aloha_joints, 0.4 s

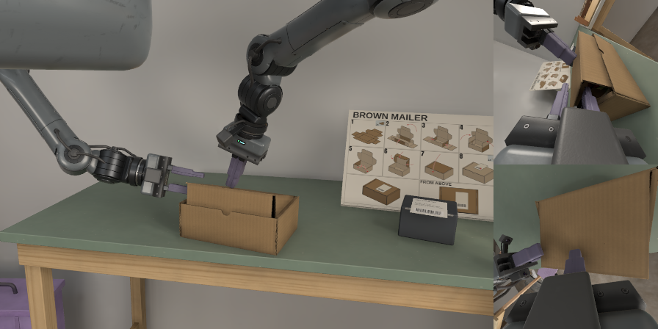R joints 87 9 -110 86 -47 -1 151, 482 90 139, 7 37 -93, 30 -89 -34, 0. L joints 57 60 -121 98 40 19 -14, 465 182 118, 56 -81 -16, -29 -1 -96, 29. Torso joints 618. Base. Camera -185 -451 376, 78 59 -23, 61 -79 2
[1.002, 1.042, -2.118, 1.705, 0.696, 0.327, -0.237, 0.30, 1.522, 0.157, -1.916, 1.509, -0.827, -0.010, 2.628, 0.00, 0.618, 0.000, 0.000, 0.000]

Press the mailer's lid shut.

[0.992, 1.105, -2.118, 1.695, 0.705, 0.399, -0.224, 0.30, 1.486, 0.157, -1.931, 1.505, -0.804, -0.041, 2.610, 0.00, 0.618, 0.000, 0.000, 0.000]
